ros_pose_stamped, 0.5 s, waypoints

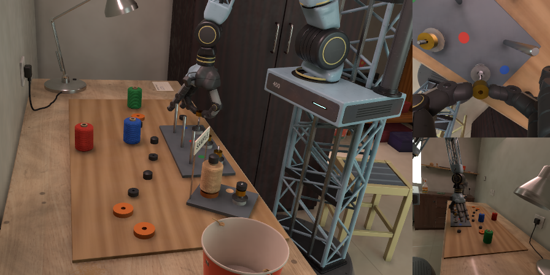R 419 -143 87, 0 -1 -100, 34 -94 1, 20, tips 0 -24 157, 30 104 173, 0 20 159, -30 100 175. Camera 1171 1009 623, -52 -75 -41, -85 52 11
pose: {position: {x: 0.4190, y: -0.1434, z: 0.0868}, orientation: {x: 0.985, y: 0.173, z: 0.002, w: 0.005}}
gripper: {position: 0.0202}
thumb: {thumb_x: 0.0000, thumb_y: -0.0238, thumb_z: 0.1571}
index: {index_x: 0.0303, index_y: 0.1044, index_z: 0.1726}
middle: {middle_x: 0.0000, middle_y: 0.0197, middle_z: 0.1593}
ring: {ring_x: -0.0303, ring_y: 0.0996, ring_z: 0.1748}

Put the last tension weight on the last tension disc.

pose: {position: {x: 0.4194, y: -0.1430, z: 0.0805}, orientation: {x: 0.985, y: 0.173, z: 0.002, w: 0.005}}
gripper: {position: 0.0061}
thumb: {thumb_x: 0.0000, thumb_y: -0.0213, thumb_z: 0.1562}
index: {index_x: 0.0303, index_y: 0.1083, index_z: 0.1698}
middle: {middle_x: 0.0000, middle_y: 0.0148, middle_z: 0.1573}
ring: {ring_x: -0.0303, ring_y: 0.0993, ring_z: 0.1749}
